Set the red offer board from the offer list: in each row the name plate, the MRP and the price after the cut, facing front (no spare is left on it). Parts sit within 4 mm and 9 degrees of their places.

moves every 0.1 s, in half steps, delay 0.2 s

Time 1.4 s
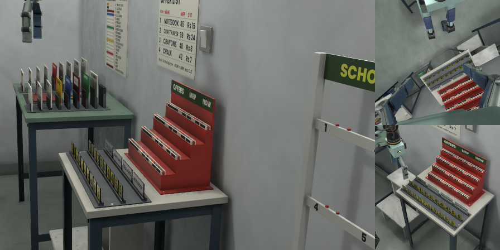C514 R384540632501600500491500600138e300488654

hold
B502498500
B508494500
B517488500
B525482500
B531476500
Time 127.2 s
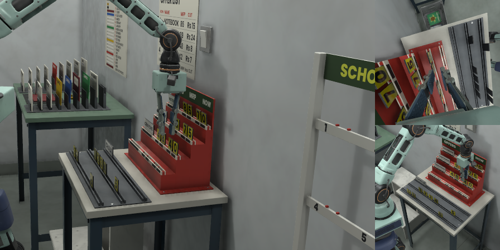C514 R484605645501600499407500462021e410488643

R433514579
R434518578
R432520578e464492542
R433520577e463496544
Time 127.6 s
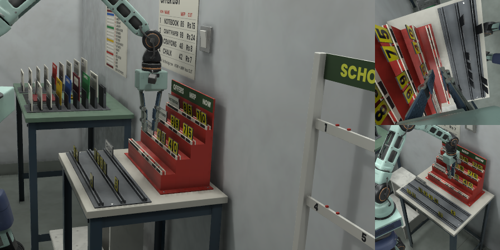C514 R469608661501600499407501462021e401483650

R435524576
R434526578
R434528578
R435532576
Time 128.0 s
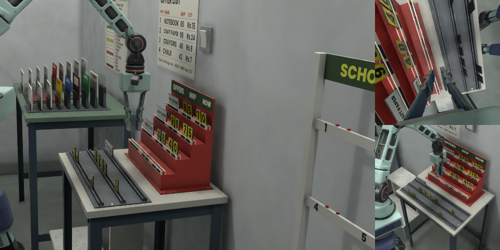C514 R454614678501600499407500462021e393483659

R437536572
R440538572
R446542561
R457544551e486528540
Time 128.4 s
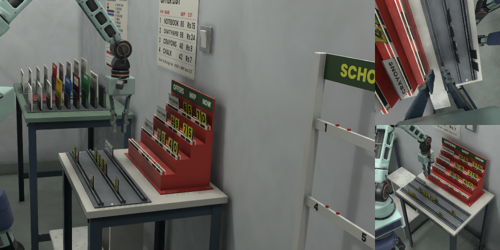C514 R440621694501600499407500462021e388486668

R472538532
R488528516
R497516505
R499508502
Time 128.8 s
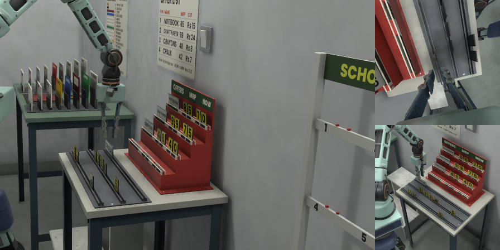C514 R433629702500600499407500462021e386491675

hold
hold
hold
R500508500
R499518502
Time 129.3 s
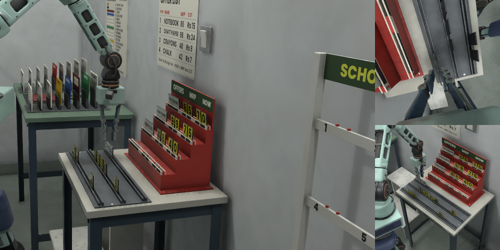C514 R433631702500600500407500462021e386491675

R499530502
R500534500
R501528498
R500516500
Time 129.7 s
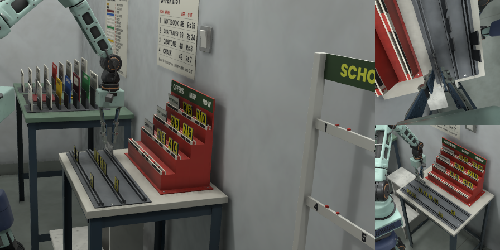C514 R433635702500600500407500462021e389495677

hold
R500502500
R500500500500500500479
R500500500
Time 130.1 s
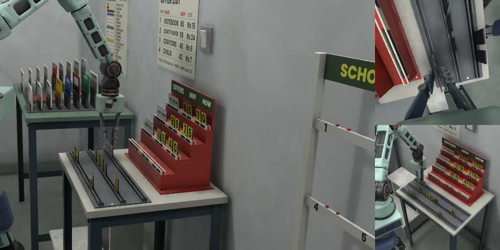C514 R433638702500600500407500462021e390496677

hold
hold
hold
hold
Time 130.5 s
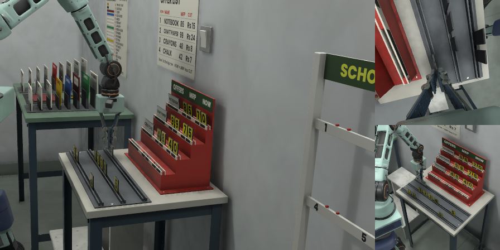C514 R433638702500600500407500462003e390496677

R500498500
R500486500
R503472499
R512454491
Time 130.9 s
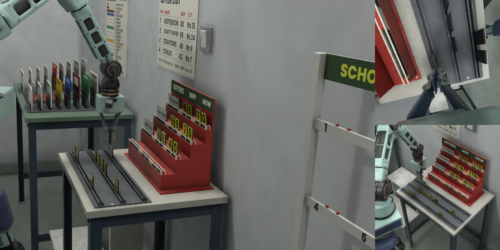C514 R433638702500600500407500462003e389496677

R527440481
R551436467e504470470
R572442459e516482468
R582458457e530496471
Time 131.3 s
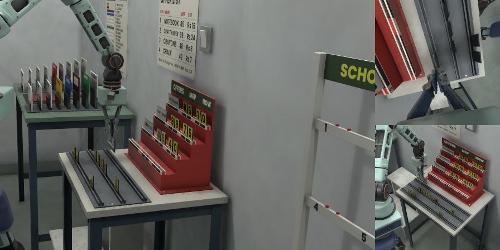C514 R437627700501600500407500462003e388489671

R580476465
R562494480
R541506493
R522506501
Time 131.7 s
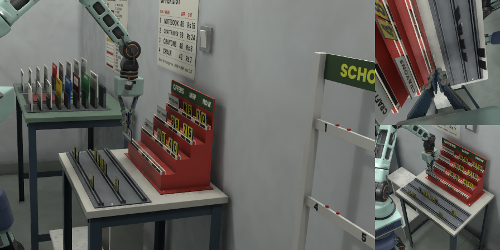C514 R454619692500600500407500462003e396490667

R509504501
hold
R499500502
hold
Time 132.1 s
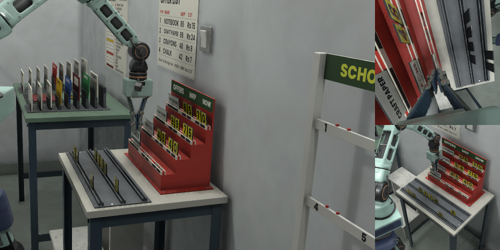C514 R459620691500600499407500462003e398492667

hold
R500506500
R502514501499500502500
R502518501
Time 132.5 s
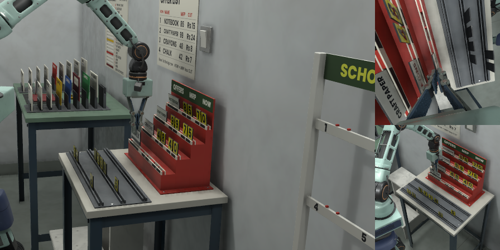C514 R459620692500600499407500462003e398492667

R500518500
R500516500
R500514500500500500510
R500508500500500500506
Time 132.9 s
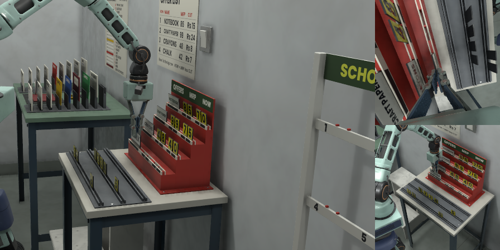C514 R459624692500600499407499462003e399495668

hold
hold
R500498500
R500488500
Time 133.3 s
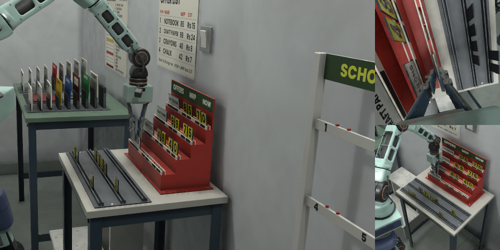C514 R459625692500600499407499462012e400495668

R501474498
R500462496
R494458490
R485468470
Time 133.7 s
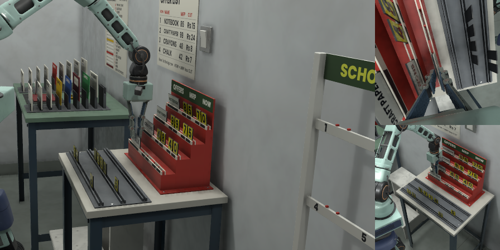C514 R459622692500600499407499462012e398492667

R474482448500500500509e483466477
R467496425e485464470
R459506412e490464462
R456514408e496470459
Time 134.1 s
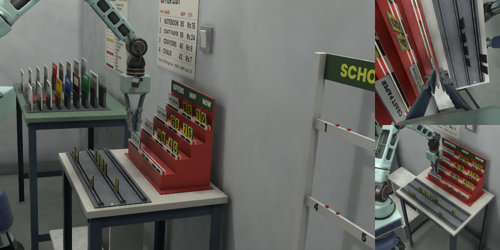C514 R455616683500600499407500462019e394485661

R456522408e502476460
R457528411e509484461
R459532412500500500500e516490461
R464536422
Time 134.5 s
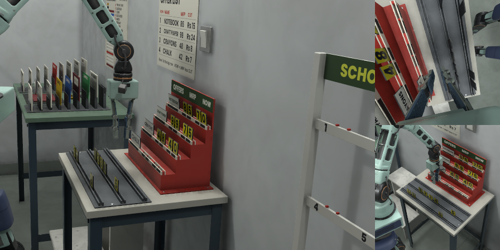C514 R446620663500600499407500462021e395479652

R470538436
R480534458
R490524478
R495514493
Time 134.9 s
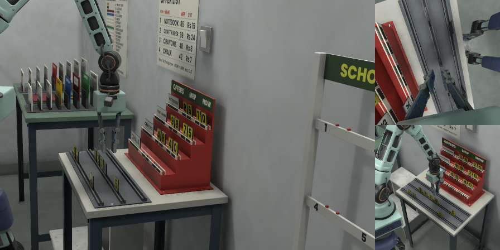C514 R439628647500600500407500462021e401479644

R498508499
hold
hold
hold
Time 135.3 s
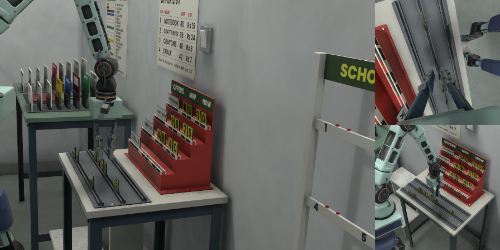C514 R439631645500600500407500462021e402481644

R500508500
R500518500
R502528501
R502534501
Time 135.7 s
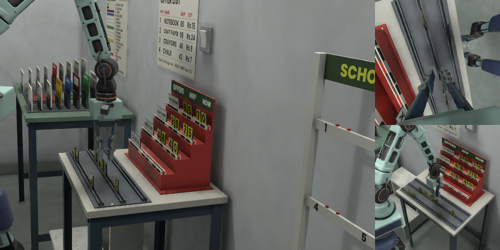C514 R439633645500600499407500462021e404482644

R500528500
R500516500
R500506500
R500502500
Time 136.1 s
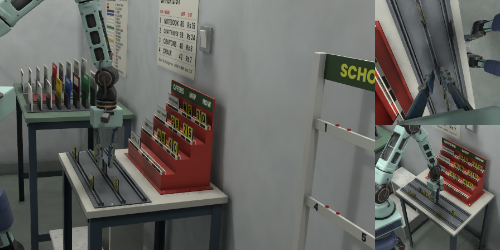C514 R439638645500600499407500462021e408486644

hold
R500500500500498500479
hold
R500500500500500500500
hold
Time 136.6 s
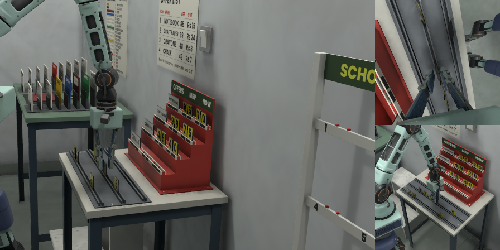C514 R439639645500600500408500462019e408486644

hold
hold
R500498500
R500488500
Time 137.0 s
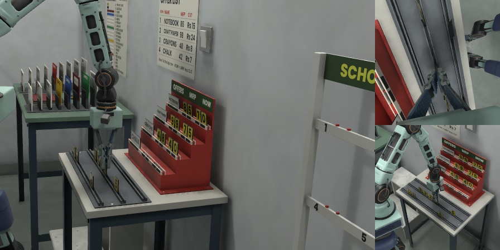C514 R439639645500600500408500462003e408486644

R502474501
R512458507
R525448517
R549444531e469484526
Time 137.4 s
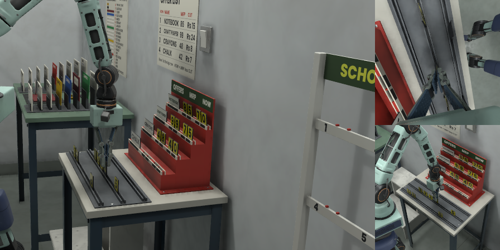C514 R439635645500600500408500462003e405483644

R567448543
R579458550
R582468550
R579480548
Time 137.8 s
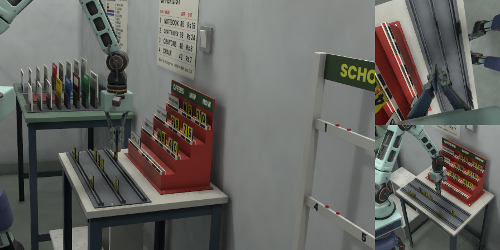C514 R451623653500600499408500462003e400482650

R571492541
R553502528
R532508516
R517506507
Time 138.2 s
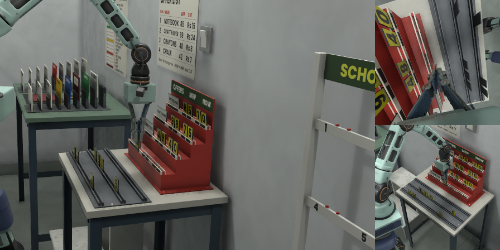C514 R466619663500600499408499462003e405488653

R508504502
hold
hold
hold
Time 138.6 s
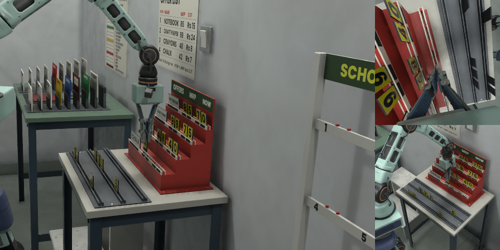C514 R470620665500600499408500462003e407490654

hold
R499506502
R499514502
R500518500
R500518500e503512511
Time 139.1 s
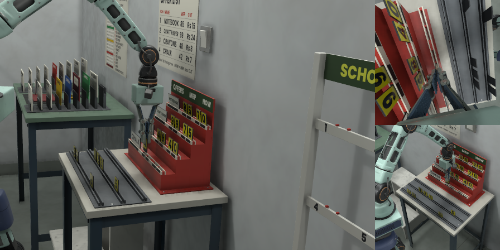C514 R470622665500600499408500462003e407491654

R502516501e503512511
R500514500498500499510e503508506
R500508500498500499506
R500502500500500500500
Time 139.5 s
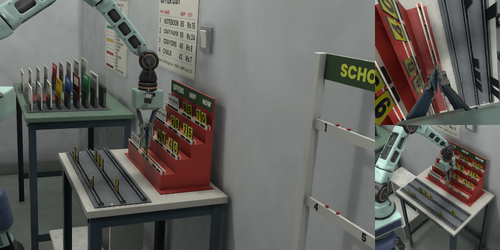C514 R470625665501600499408500462003e408493656

hold
R500498500
R500486500
R498472499
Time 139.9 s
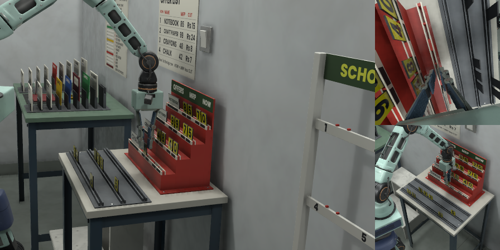C514 R470625665501600499408500462016e408493656

R496462500
R487458502
R463468504
R438484508500500500509
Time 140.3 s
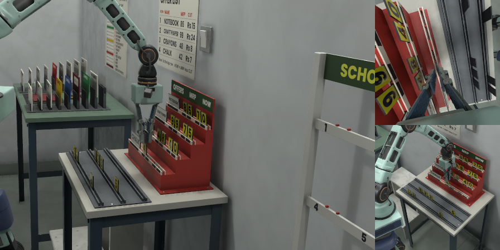C514 R468618665501600499408500462012e404488654

R415502511
R402516513e455472511
R398528513e460480514
R401534512e471486514
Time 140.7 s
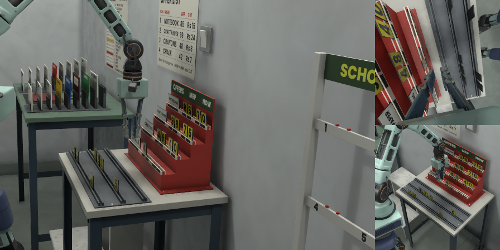C514 R451618667501600499408501462021e395481655

R413540510e485496514
R428542509e494506515
R451538504501500503500e505512512
R476528502e509512508
